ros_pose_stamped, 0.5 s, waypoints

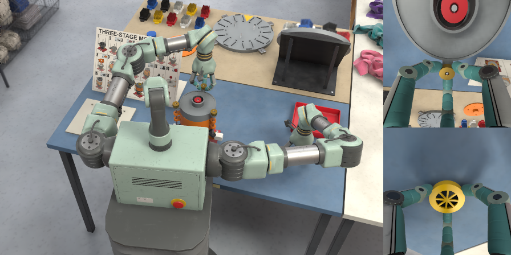R 382 -495 815, 0 0 -100, 18 -98 0, 52, tips 0 -34 145, 29 18 145, -29 18 145. L 518 -90 1037, 0 0 -100, -42 91 0, 19, tips 0 17 145, 15 -9 145, -16 -8 145. Base. Camera -789 -188 2211, 67 8 -74, 11 -99 0
right_pose: {position: {x: 0.3822, y: -0.4948, z: 0.8148}, orientation: {x: -0.996, y: -0.089, z: -0.002, w: 0.001}}
right_gripper: {position: 0.0524}
right_thumb: {thumb_x: 0.0000, thumb_y: -0.0345, thumb_z: 0.1453}
right_index: {index_x: 0.0287, index_y: 0.0177, index_z: 0.1453}
right_middle: {middle_x: -0.0294, middle_y: 0.0180, middle_z: 0.1453}
left_pose: {position: {x: 0.5184, y: -0.0900, z: 1.0372}, orientation: {x: -0.216, y: 0.976, z: 0.001, w: 0.001}}
left_gripper: {position: 0.0191}
left_thumb: {thumb_x: 0.0000, thumb_y: 0.0172, thumb_z: 0.1445}
left_index: {index_x: 0.0147, index_y: -0.0091, index_z: 0.1448}
left_middle: {middle_x: -0.0163, middle_y: -0.0081, middle_z: 0.1446}
base: {forward: 0.0000, left: 0.0000, turn_left: 0.000}

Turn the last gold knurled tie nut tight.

right_pose: {position: {x: 0.3825, y: -0.4953, z: 0.8150}, orientation: {x: -0.996, y: -0.089, z: 0.001, w: -0.001}}
right_gripper: {position: 0.0378}
right_thumb: {thumb_x: 0.0010, thumb_y: -0.0171, thumb_z: 0.1398}
right_index: {index_x: 0.0016, index_y: 0.0019, index_z: 0.1323}
right_middle: {middle_x: -0.0044, middle_y: 0.0070, middle_z: 0.1353}
left_pose: {position: {x: 0.5185, y: -0.0896, z: 1.0380}, orientation: {x: 0.363, y: 0.932, z: 0.001, w: -0.001}}
left_gripper: {position: 0.0047}
left_thumb: {thumb_x: 0.0000, thumb_y: 0.0002, thumb_z: 0.1356}
left_index: {index_x: -0.0093, index_y: 0.0059, index_z: 0.1288}
left_middle: {middle_x: 0.0088, middle_y: 0.0037, middle_z: 0.1297}
base: {forward: -0.0002, left: 0.0004, turn_left: 0.000}
